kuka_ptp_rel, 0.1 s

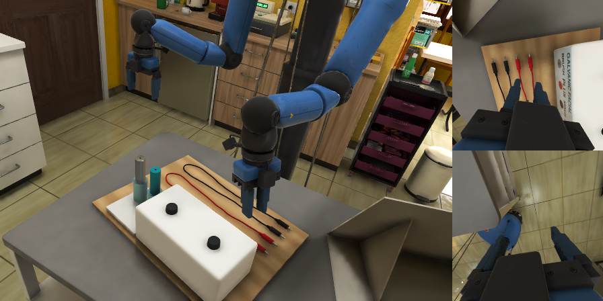R joints 37 -2 116 0 -115 -37, 343 -417 121, 0 0 -100, 0 -100 0, 94. L joints -14 27 72 -12 -98 72, 597 135 97, 7 19 -98, 87 -50 -4, 30. Torso joints 806. Base. Camera 1124 272 595, -76 -34 -55, -49 86 15

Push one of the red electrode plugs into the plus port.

R: PTP_REL {A1 0.02, A2 -0.04, A3 0.06, A4 0.01, A5 -0.01, A6 -0.01}
L: PTP_REL {A1 1.19, A2 1.07, A3 -2.92, A4 -0.30, A5 1.80, A6 3.25}
